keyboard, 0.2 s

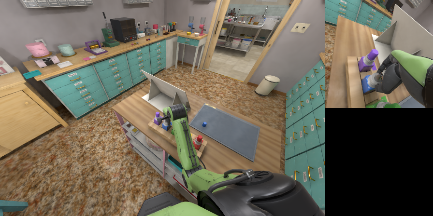R 27 551 420, 0 100 0, -22 -1 98, 14, tips 7 25 124, 17 64 126, 7 45 69, -11 41 62. Base. Head -17 46. Camera 666, 0 72 70, 100 0 0

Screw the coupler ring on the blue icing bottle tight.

> thumb -2 -16 3 index -4 15 4
